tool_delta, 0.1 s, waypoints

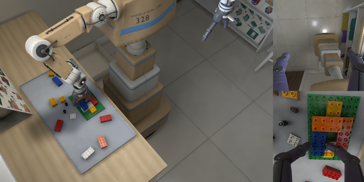R -218 1396 814, 0 100 0, 77 0 64, 33, tips 0 -24 145, 0 25 146. L 428 973 974, 0 100 0, -78 0 -62, 126, tips 0 75 146, 0 -74 147. Base. Camera 1458, 5 84 54, 100 -6 0

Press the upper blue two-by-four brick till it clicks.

R500500489500500500485t500510501i500490501 L500501500500500500500 B500500500
